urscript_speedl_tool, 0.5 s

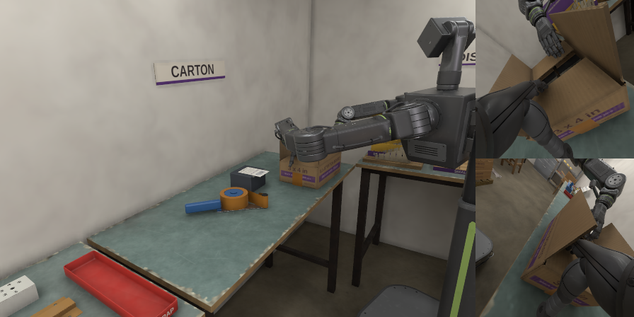R 454 443 1413, -1 100 0, -74 -1 -67, 81, tips 13 -31 89, 18 111 89, 3 112 90, -11 111 88, -26 105 71. L 237 432 1270, 0 100 1, -49 1 -87, 81, tips 13 31 89, 18 -111 90, 4 -112 90, -11 -111 87, -26 -105 70. Base. Camera 531, -1 30 95, 100 4 0

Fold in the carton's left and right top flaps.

speedl(in_tool([0.000, -0.001, 0.000, 0.00, 0.00, 0.00]), a=5) # right
rq_move(0) # right
set_thumb([0.000, 0.000, 0.000]) # right
set_index([0.000, 0.000, 0.000]) # right
set_middle([0.000, -0.002, 0.002]) # right
set_ring([0.000, 0.000, 0.000]) # right
set_little([0.000, 0.000, 0.000]) # right
speedl(in_tool([-0.003, -0.143, -0.042, 0.00, 0.01, 0.12]), a=5) # left
rq_move(0) # left
set_thumb([0.000, 0.000, 0.000]) # left
set_index([0.000, 0.000, 0.000]) # left
set_middle([0.000, 0.000, 0.000]) # left
set_ring([0.000, 0.000, 0.000]) # left
set_little([0.000, 0.000, 0.000]) # left
set_base([0.000, 0.000, 0.000])
